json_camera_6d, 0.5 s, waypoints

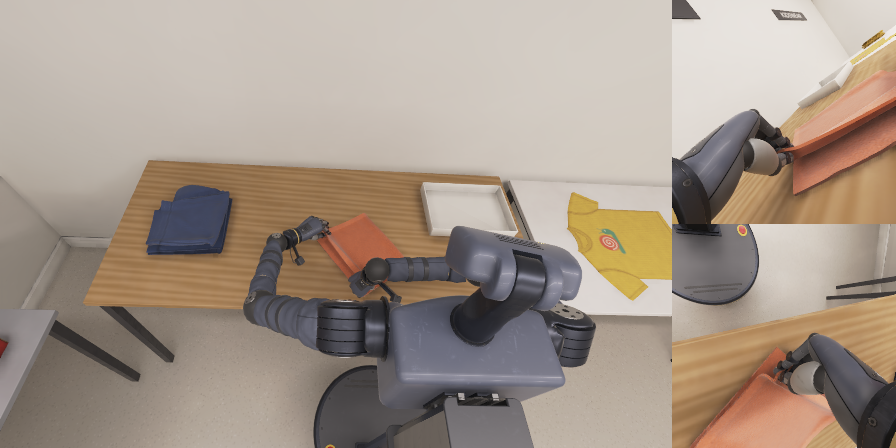R 116 212 1226, 31 -2 95, -72 65 24, 0, tips 13 49 123, 23 53 126, 3 46 123, -13 47 121, -28 49 109. L -36 36 1344, 48 17 86, -66 72 23, 0, tips 14 -39 124, 22 -53 126, 2 -49 125, -12 -47 121, -28 -49 109. Base. Camera 1152, 7 -60 -80
{"right": {"position": [0.116, 0.212, 1.226], "rotation": [0.626, 0.756, -0.191, -0.716, 0.654, 0.245], "gripper": 0.000, "thumb": [0.013, 0.049, 0.123], "index": [0.023, 0.053, 0.126], "middle": [0.003, 0.046, 0.123], "ring": [-0.013, 0.047, 0.121], "little": [-0.028, 0.049, 0.109]}, "left": {"position": [-0.036, 0.036, 1.344], "rotation": [0.580, 0.678, -0.452, -0.661, 0.716, 0.226], "gripper": 0.000, "thumb": [0.014, -0.039, 0.124], "index": [0.022, -0.053, 0.126], "middle": [0.002, -0.049, 0.125], "ring": [-0.012, -0.047, 0.121], "little": [-0.028, -0.049, 0.109]}, "base": [0.000, 0.000, 0.000]}

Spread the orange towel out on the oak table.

{"right": {"position": [0.105, 0.226, 1.233], "rotation": [0.631, 0.752, -0.191, -0.706, 0.659, 0.261], "gripper": 0.000, "thumb": [0.020, 0.081, 0.103], "index": [0.018, 0.027, 0.114], "middle": [0.005, 0.039, 0.119], "ring": [-0.013, 0.047, 0.121], "little": [-0.028, 0.049, 0.109]}, "left": {"position": [-0.048, 0.049, 1.351], "rotation": [0.580, 0.679, -0.449, -0.650, 0.718, 0.247], "gripper": 0.000, "thumb": [0.020, -0.078, 0.103], "index": [0.018, -0.027, 0.114], "middle": [0.005, -0.039, 0.119], "ring": [-0.012, -0.047, 0.121], "little": [-0.028, -0.049, 0.109]}, "base": [0.000, 0.000, 0.000]}
